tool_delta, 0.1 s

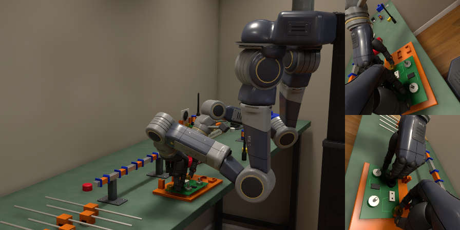R 50 496 1526, 0 100 0, -86 0 -51, 7, tips 13 31 125, 15 61 125, 7 45 70, -10 42 62, -21 40 56. L 25 497 1422, 0 100 1, -37 1 -93, 4, tips 17 -33 124, 15 -60 125, 6 -44 74, -10 -40 66, -21 -39 60. Base. Camera 533, 0 19 98, 100 -1 0

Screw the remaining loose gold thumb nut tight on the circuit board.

R502501500500500500507t503494500i499506500m500500500r500500499l500500500 L500501513499501500502t496499500i499496501m500500500r500500500l500500499
